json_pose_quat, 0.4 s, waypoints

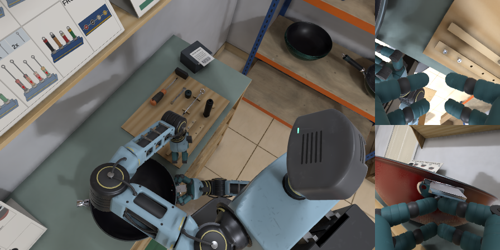R 296 175 50, 43 84 32, 79 -52 32, 0, tips 19 -7 109, 19 8 109, -19 6 110, -19 -6 112. L 382 58 96, -17 -12 -98, 76 -64 -6, 17, tips 19 16 109, 19 -17 109, -19 -17 109, -19 16 109. Base. Camera 105 348 1090, 32 -34 -88, -60 -80 9
{"right": {"position": [0.296, 0.175, 0.050], "rotation": [0.299, -0.440, -0.386, -0.754], "gripper": 0.000, "thumb": [0.019, -0.007, 0.109], "index": [0.019, 0.008, 0.109], "middle": [-0.019, 0.006, 0.110], "ring": [-0.019, -0.006, 0.112]}, "left": {"position": [0.382, 0.058, 0.096], "rotation": [0.017, 0.900, 0.422, -0.104], "gripper": 0.017, "thumb": [0.019, 0.016, 0.109], "index": [0.019, -0.017, 0.109], "middle": [-0.019, -0.017, 0.109], "ring": [-0.019, 0.016, 0.109]}, "base": [0.000, 0.000, 0.000]}

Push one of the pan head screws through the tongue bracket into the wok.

{"right": {"position": [0.295, 0.175, 0.050], "thumb": [0.019, -0.004, 0.107], "index": [0.019, 0.002, 0.105], "middle": [-0.019, 0.004, 0.108], "ring": [-0.019, -0.005, 0.112]}, "left": {"position": [0.442, -0.022, 0.068], "rotation": [0.028, 0.935, 0.341, -0.098], "gripper": 0.003, "thumb": [0.019, 0.009, 0.105], "index": [0.019, -0.007, 0.103], "middle": [-0.019, -0.007, 0.103], "ring": [-0.019, 0.006, 0.104]}, "base": [0.000, 0.001, 0.000]}
